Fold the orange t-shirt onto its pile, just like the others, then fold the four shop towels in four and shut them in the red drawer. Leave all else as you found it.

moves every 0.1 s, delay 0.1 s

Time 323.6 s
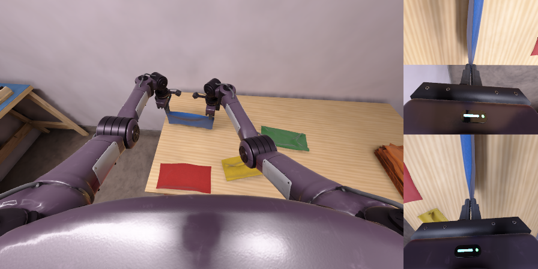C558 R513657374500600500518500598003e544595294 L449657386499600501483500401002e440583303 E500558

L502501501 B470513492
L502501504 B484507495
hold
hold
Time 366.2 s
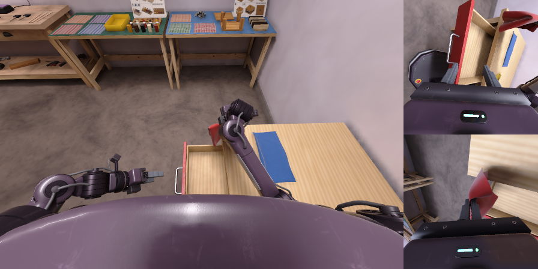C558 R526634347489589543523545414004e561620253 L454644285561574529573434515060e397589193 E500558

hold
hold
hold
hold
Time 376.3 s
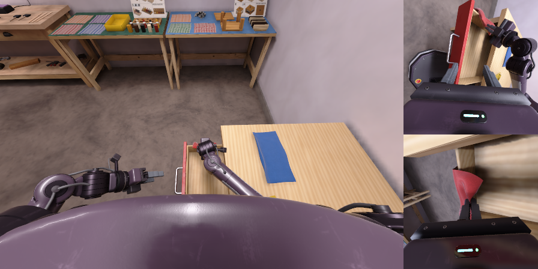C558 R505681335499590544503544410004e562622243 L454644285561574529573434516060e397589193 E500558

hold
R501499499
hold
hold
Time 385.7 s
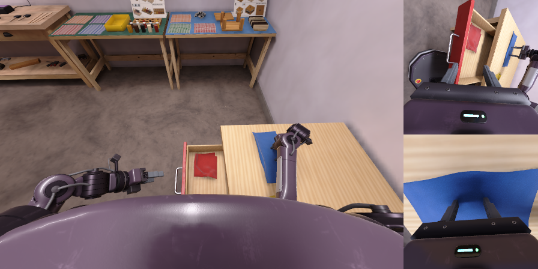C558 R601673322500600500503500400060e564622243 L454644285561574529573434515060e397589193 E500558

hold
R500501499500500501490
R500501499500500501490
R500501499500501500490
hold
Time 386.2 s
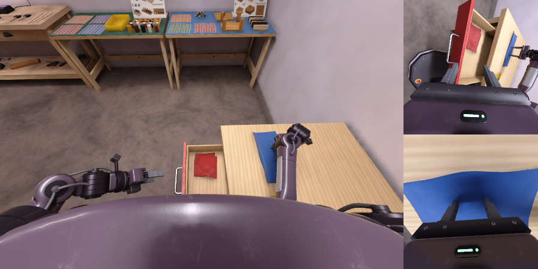C558 R601673322500600500503500400059e564622243 L454644285561574529573434515060e397589193 E500558

R500501499500500500503
hold
R500501499500500500494
R501501499
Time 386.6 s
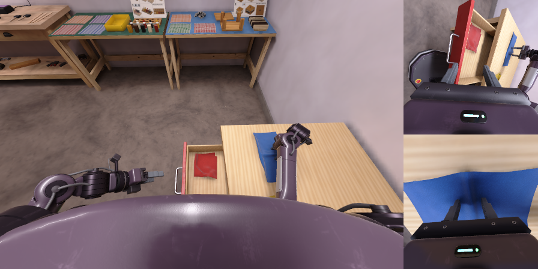C558 R601673322500600500503500400052e564622243 L454644285561574529573434515060e397589193 E500558

hold
hold
hold
hold
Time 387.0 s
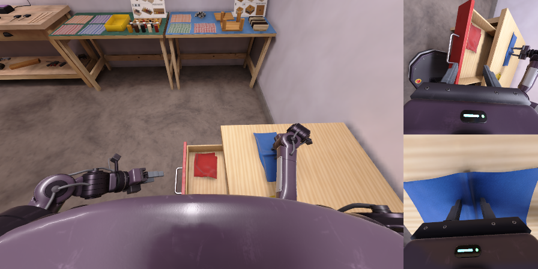C558 R601673322500600500503500400044e564622243 L454644285561574529573434515060e397589193 E500558

R501501499500500500492
hold
hold
hold
R501501498500500500493
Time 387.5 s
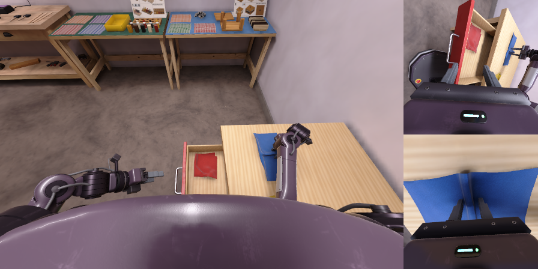C558 R601673323500600500503500400036e564622243 L454644285561574529573434515060e397589193 E500558

R502501498
hold
R501501499
R501501499500500500492
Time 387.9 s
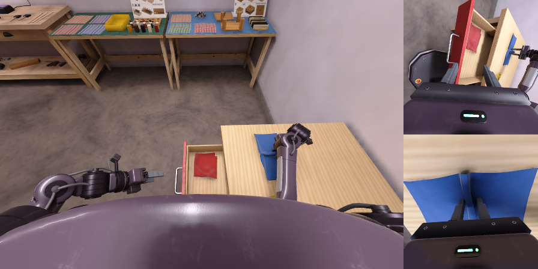C558 R602673322500600500503500400029e564622243 L454644285561574529573434515060e397589193 E500558

hold
hold
hold
R501501499500500500492
R502501499
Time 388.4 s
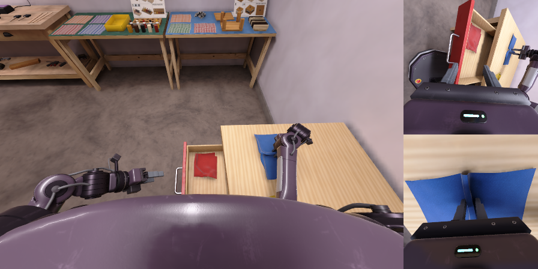C558 R602673322500600500503500400015e564622243 L454644285561574529573434515060e397589193 E500558

hold
hold
R501501499500500500494
hold
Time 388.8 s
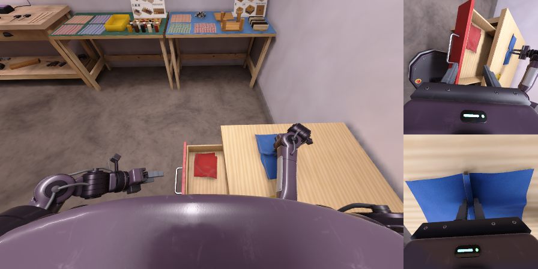C558 R602673323500600500503500400011e564622243 L454644285561574529573434515060e397589193 E500558

R502501499500500500495
R502501499500501500495
R502501499500501500495
R502501498500500500495
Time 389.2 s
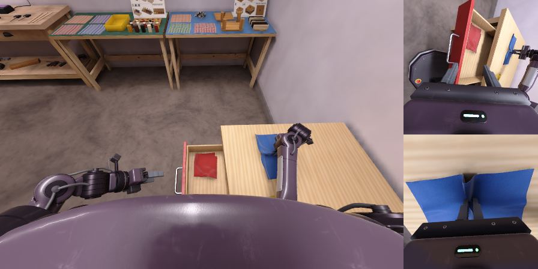C558 R602673323500600500503500400009e564622243 L454644285561574529573434515060e397589193 E500558

hold
hold
R501501499
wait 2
R500488500502500500500
R500475501504500500500
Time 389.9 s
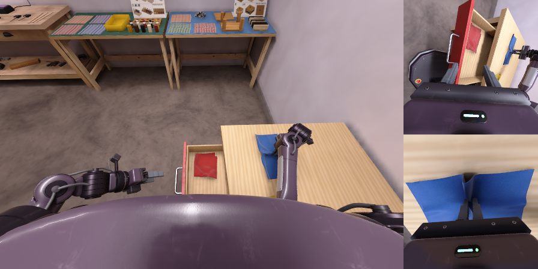C558 R603673323500600500503500400009e564622243 L454644285561574529573434515060e397589193 E500558

R499468502505500501500
R498468502505500501500
R497469504505500500500
R496470506505500500500
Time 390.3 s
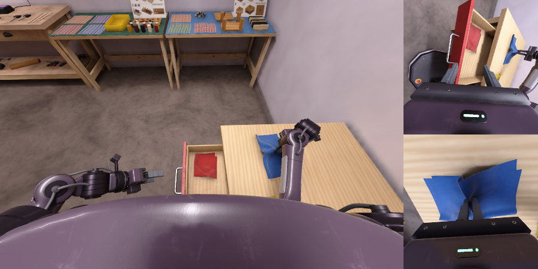C558 R602661324500600507503507400008e565622242 L454644285561574529574434515060e396589193 E500558

R494470507505500500500
R492470508505500501500
R492471508506500501500
R492471509506500500500
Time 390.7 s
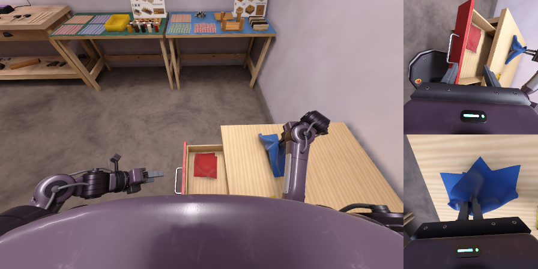C558 R599648327500599515503515401008e567622242 L454644285561574529573434516060e396589193 E500558

R491470509506500500500
R493472508506500500500
R496483504
hold
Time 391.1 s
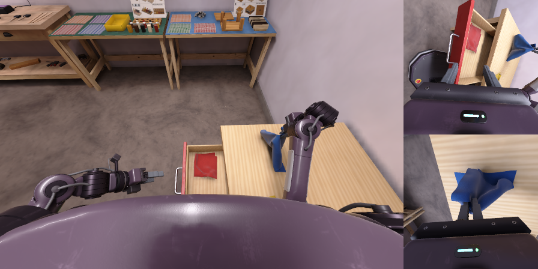C558 R596635331500597524503524403008e568621245 L454644285561574529573434515060e396589193 E500558

hold
hold
hold
hold
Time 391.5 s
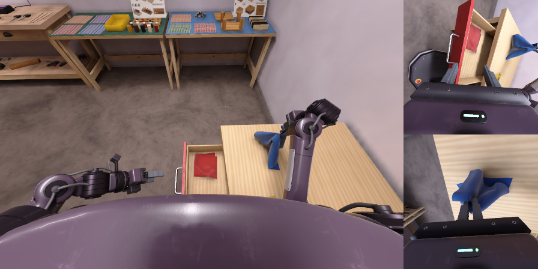C558 R595634331500597524503524403008e568621245 L454644285561574529574434515060e396589193 E500558

hold
hold
hold
R500499499
